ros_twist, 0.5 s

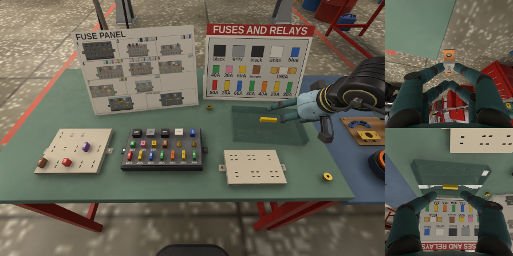R 474 -295 170, 50 1 -87, -2 100 0, 41, tips 18 -29 131, 19 29 131, -19 66 131, -19 -66 131. L 264 578 128, -17 46 -87, -94 -35 0, 13, tips 19 15 130, 19 -14 130, -19 -6 127, -19 6 127. Base. Head 0 52. Camera 127 0 543, 62 0 -78, 0 -100 0

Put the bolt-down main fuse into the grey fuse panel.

right_twist: {linear: {x: 0.000, y: 0.001, z: 0.000}, angular: {x: 0.00, y: 0.00, z: 0.00}}
right_gripper: {position: 0.041}
right_thumb: {thumb_x: 0.000, thumb_y: 0.000, thumb_z: 0.000}
right_index: {index_x: 0.000, index_y: 0.000, index_z: 0.000}
right_middle: {middle_x: 0.000, middle_y: 0.000, middle_z: 0.000}
right_ring: {ring_x: 0.000, ring_y: 0.000, ring_z: 0.000}
left_twist: {linear: {x: 0.044, y: -0.125, z: -0.005}, angular: {x: 0.00, y: 0.00, z: -0.09}}
left_gripper: {position: 0.000}
left_thumb: {thumb_x: 0.000, thumb_y: 0.000, thumb_z: 0.000}
left_index: {index_x: 0.000, index_y: 0.000, index_z: 0.000}
left_middle: {middle_x: 0.000, middle_y: 0.000, middle_z: 0.000}
left_ring: {ring_x: 0.000, ring_y: 0.000, ring_z: 0.000}
cmd_vel: {linear: {x: 0.000, y: 0.000}, angular: {z: 0.000}}
head: {pan: 0.00, tilt: 0.00}
